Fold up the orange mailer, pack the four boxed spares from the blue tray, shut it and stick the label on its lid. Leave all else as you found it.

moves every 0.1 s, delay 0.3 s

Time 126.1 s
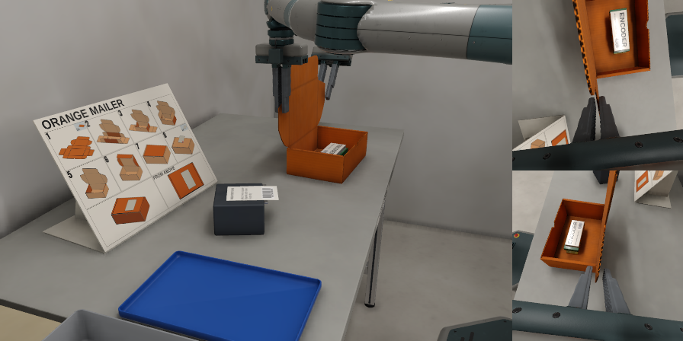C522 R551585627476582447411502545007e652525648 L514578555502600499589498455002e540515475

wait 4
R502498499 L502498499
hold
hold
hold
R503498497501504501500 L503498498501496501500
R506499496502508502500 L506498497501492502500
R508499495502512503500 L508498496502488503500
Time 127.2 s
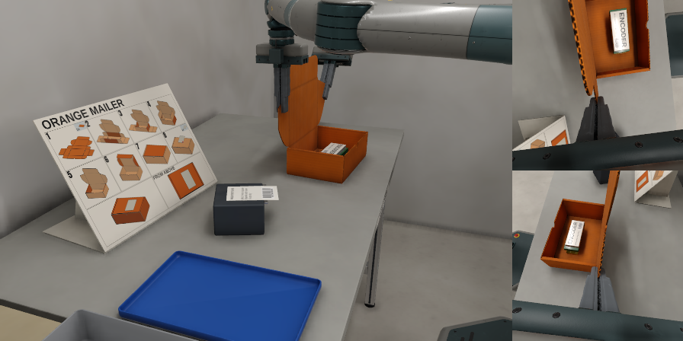C522 R551585627476582447411502545002e652525649 L515578555502600499589498455002e540515475

R509498494502513503500 L509498496502487503500
R509499493501517502500 L509498496501483502500
R509499492500520501500 L509499497501479501500
R509500491500523500500e526490511 L509499497501476500500
R509499490499524500500e523487509 L510499498501475500500e500499499
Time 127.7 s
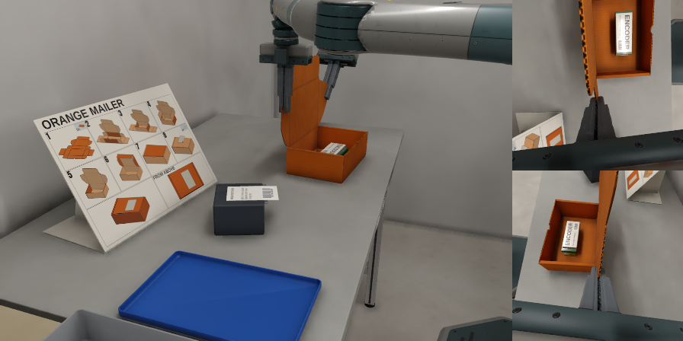C522 R553585627469582451415499553002e660525653 L516578555499600500593500463002e539515472

R509499489499525500500 L510499498500474499500
R508499489499525500500 L510498499500474499500
R507499488499525500500 L510499499500474499500
R506499488499525499500 L510499500500474500500
R505499488499525499500 L510499501501474500500
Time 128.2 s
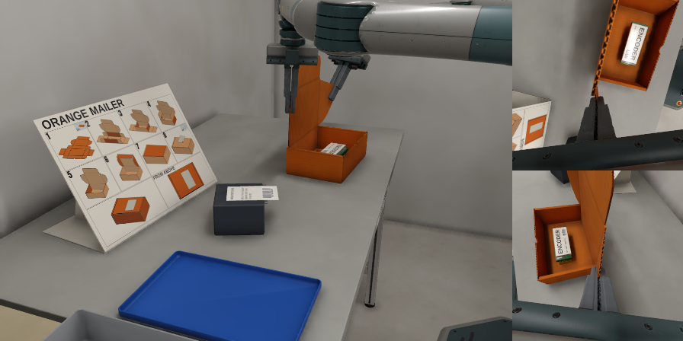C522 R556585624453581465438498578002e672520658 L520578554498600501600502495002e539515470

R505499487499525500500 L510499501501474500500
R504499487499525500500 L510499502501474500500
R503499487499525500500 L509499503500474500500
R502499487499526499500 L509499504500475500500
R501499487499526499500e477499492 L508499504500475500500e501499508
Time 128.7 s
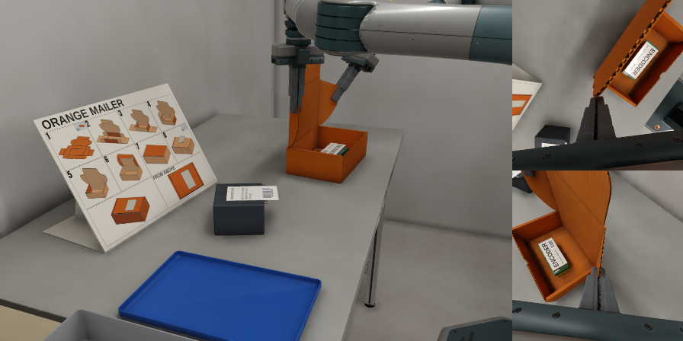C522 R558585620444581483469499595002e676514658 L524578554498600501595501531002e539515470

R500499487499525500500e473500491 L508499505501475500500e502498508
R500499487500525500500 L508499505501474500500e501499507
R499499487500525500500 L508499506501474500500e502498508
R498499487499525500500 L507499506501474500500e502499509
R497500488499525500500 L507499506501475500500e502499509
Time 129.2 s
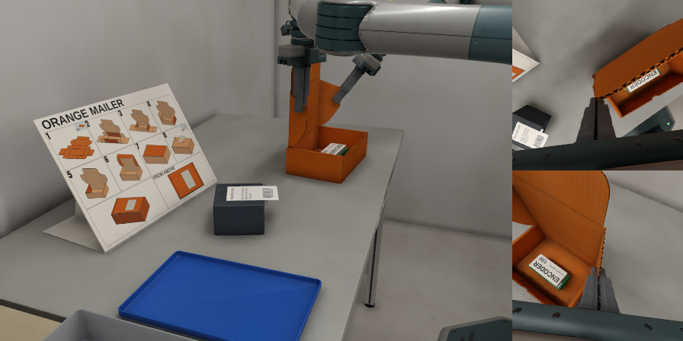C522 R559585615441581504505499600002e670513656 L527578556499600500578501563002e539515471

R497500488499525501500 L507499506501476501500e501502508
R500503488502522505500 L510501503504478506500e499502498
R505506488505518511500 L514504500507482511500e498501488
R510511489507511517500 L518509495510489517500e496504477
R513512490509506520500 L519510492511494520500e496505476
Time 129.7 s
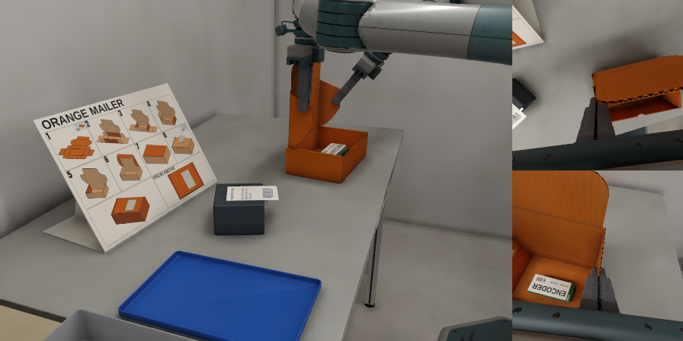C522 R558585610445580524540500592002e656514651 L529578559499600501550500586002e539514474

R513514492510502521500 L520512490511498522500e496507477
R513516492511501521500 L520515490511499522500e497510483
R513518493511499521500 L518517490511501522500e498514488
R512517494511499519500 L516516491510502521500e499515494
R509513496508499514500 L512512494507502515500e499513497
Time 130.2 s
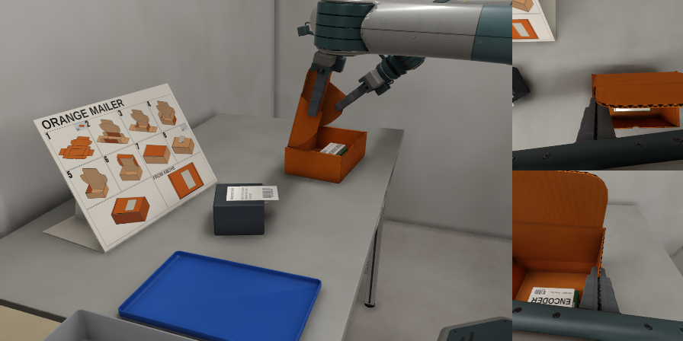C522 R560588607436566539554503584002e651524647 L535581558479597510536498593002e538515466

R506507497 Le500507500
hold
hold
hold
R502500499500499500500
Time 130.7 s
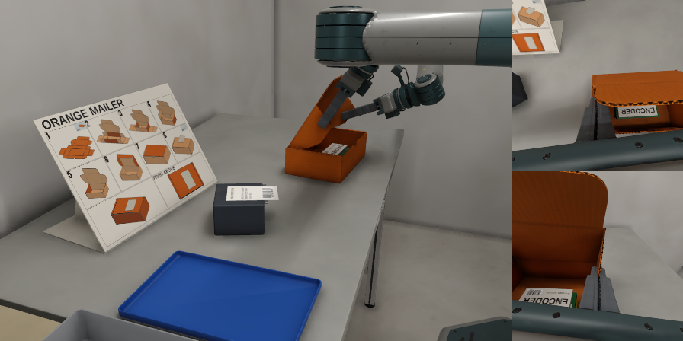C522 R565595605420539546552505585002e650539646 L541587554453585524539495592002e538520462

hold
hold
R501500499
R502503499502499504500 L503503498501500504500
R504509498506499510500 L506509496504501511500
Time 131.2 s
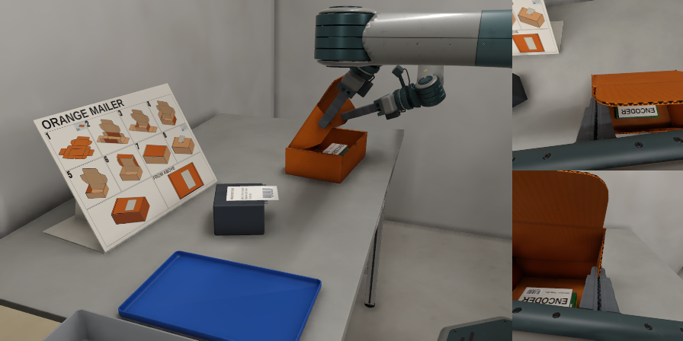C522 R565595605420539546552505585002e651539646 L541588554453585524539495592002e538520462

R506512498508498513500 L509513494506502515500
R506511498508498512500 L508511495505502513500
R505507498506498507500 L506506496503501508514
L503502498501501504500
hold
hold
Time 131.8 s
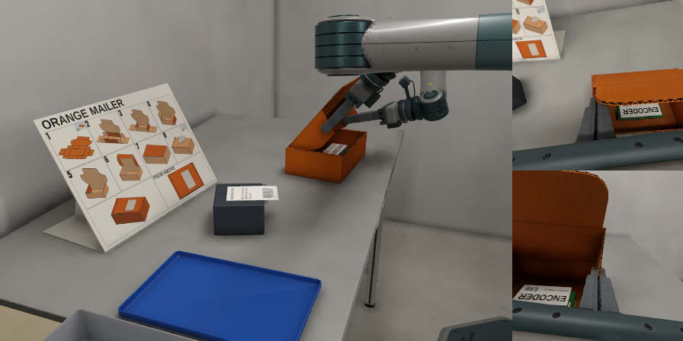C522 R566598604416526547550505587002e652547645 L543591553443577529541496591002e538524463

L508491495
L521475489499501500500e499483502
L525466482497503501500e500477500
L518470477495506502500e499474490
L507480474492508502500
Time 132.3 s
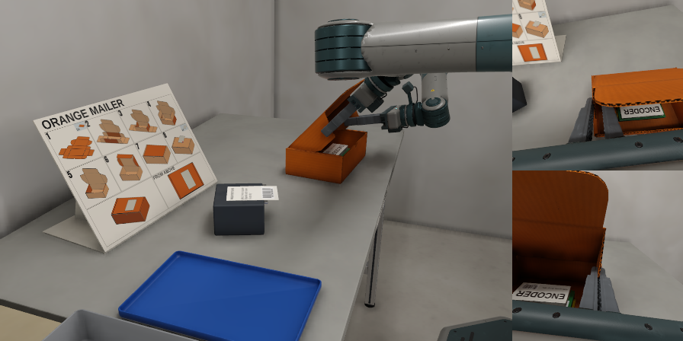C522 R566599604415522547549503587002e652548644 L544591553440574530542497591016e538525464

L499487473491509501500
L496484477489511501500
L494475485488514501500
L494467492486517500503
L494463496485518500500
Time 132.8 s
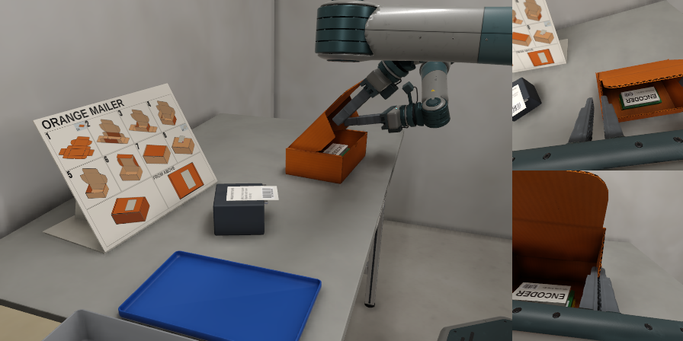C522 R566599604415522547549503587002e652549644 L550581544441575530549504587016e538516459

L494462498485518500500
L494463500485518500500e507463490
L495466504485518500504
L497469509485519500500
L499474515486519500504
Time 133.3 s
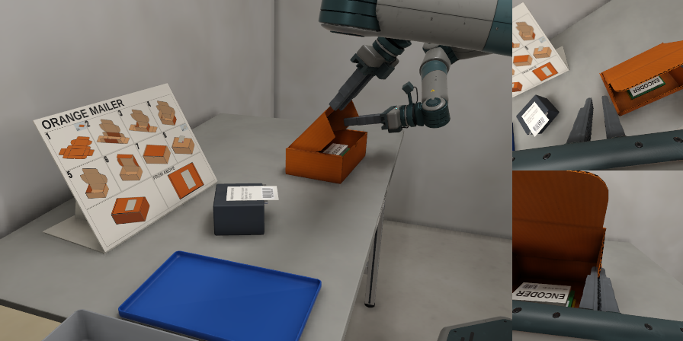C522 R566599604415522547549503587002e652549644 L547570540447581527567519572019e539503451

L500479521487520500500
L502483526487520500506
L503487531488521501500
L504490534488521501507
L505493535488520501500e506490536
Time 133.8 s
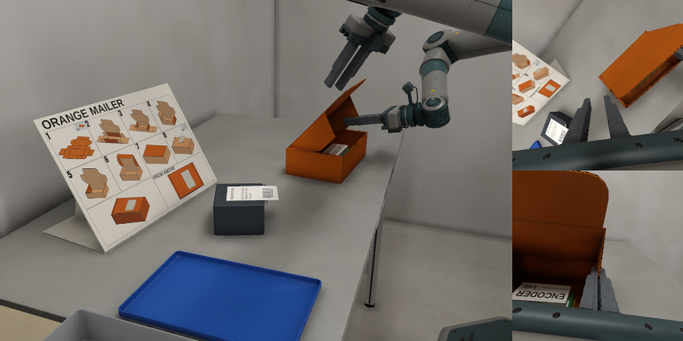C522 R566599604415522547549503587002e652549644 L546558544454586523583531546027e541491452

L506495535488520500506
L507497534489520500500
L507500533489521500505
L507503532490522501500
L508506531490522501504
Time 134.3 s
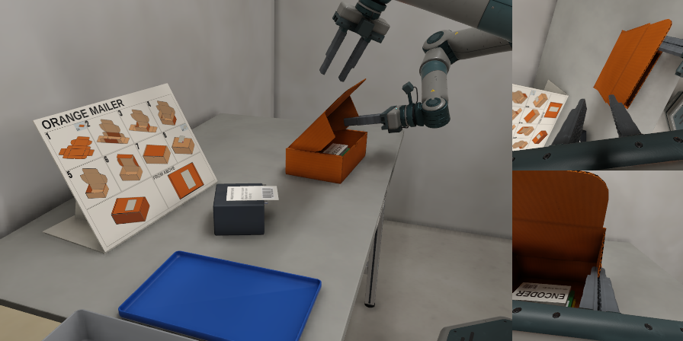C522 R566599604415522547549503587002e652549644 L547554558461590520592537514046e544487465

L508508531491522501500
L509510531491521500507
L509510530491521500500
L508508525492518500500
L505505515
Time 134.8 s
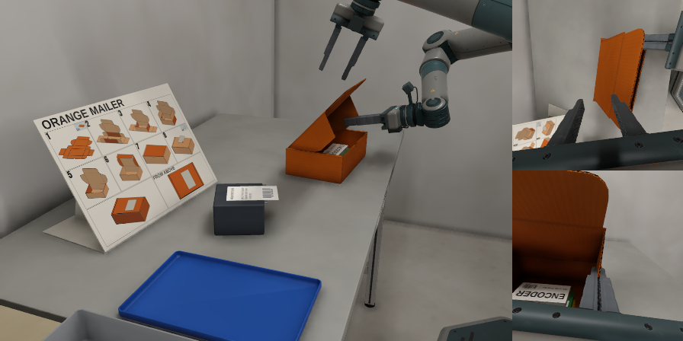C522 R566599604415522547549503587002e652549644 L549555570465592518591537484055e546487479

hold
hold
hold
L501499499
L502500498
